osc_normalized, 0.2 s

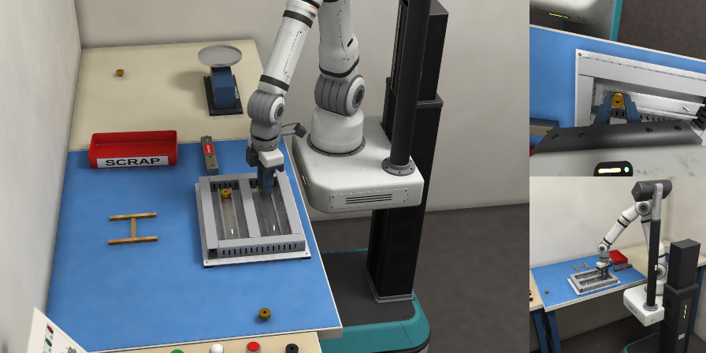R 303 265 895, 0 0 -100, -26 97 0, 23. Base. Camera 529 1731 1959, -12 -81 -57, -99 15 0

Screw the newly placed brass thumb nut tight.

[-0.006, 0.000, 0.005, 0.000, 0.000, -0.635, 1.00, 0.000, 0.000, 0.000]
